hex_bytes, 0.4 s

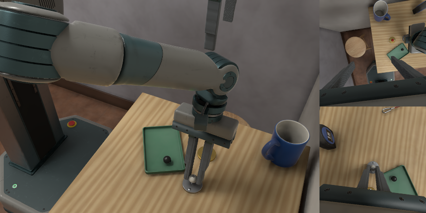R 78 635 424, -11 96 -25, -89 2 46, 19. L 141 397 670, 0 100 0, -43 0 -90, 128. Camera 668, 0 70 72, 100 0 0

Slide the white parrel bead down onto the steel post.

7DC804862800800800FFF800800800800800800000
